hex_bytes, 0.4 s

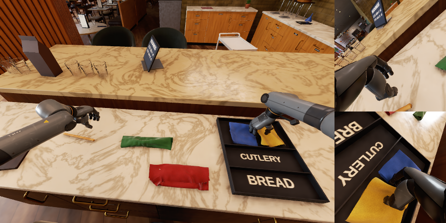R 517 609 423, 48 88 -5, -87 48 7, 24, tips 17 26 123, 25 67 125, 6 67 124, -14 68 122. L -389 543 449, 0 100 3, -18 3 -98, 35, tips 17 -21 123, 26 -72 125, 6 -72 124, -15 -73 121. Base. Head 6 46. Camera 645, 0 72 70, 100 0 0

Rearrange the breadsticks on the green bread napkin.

8018127EF800800800BA97FF80E8027F57D07FF8007ED7FA800800800800800800800800800A27800800800800800800800800800800800800800800800800800
